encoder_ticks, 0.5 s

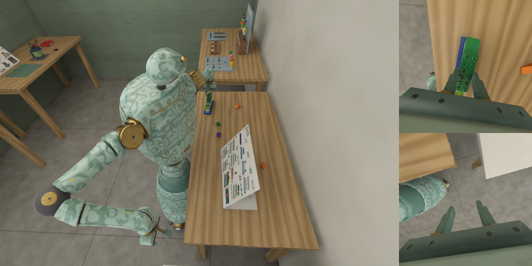R joints 37 95 -62 126 -126 74 166, 282 -432 178, 0 -1 -100, 48 -88 1, 50. L joints -49 14 77 97 91 -110 83, -84 622 117, 1 2 -100, 93 37 1, 31. Torso joints 392. Base. Camera 586 -487 1087, -39 54 -74, 83 55 -3
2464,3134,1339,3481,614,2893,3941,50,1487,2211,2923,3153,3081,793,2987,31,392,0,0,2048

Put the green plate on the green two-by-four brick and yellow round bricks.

2464,3134,1339,3480,614,2892,3941,50,1500,2208,2912,3146,3062,805,2978,1,392,0,0,2048
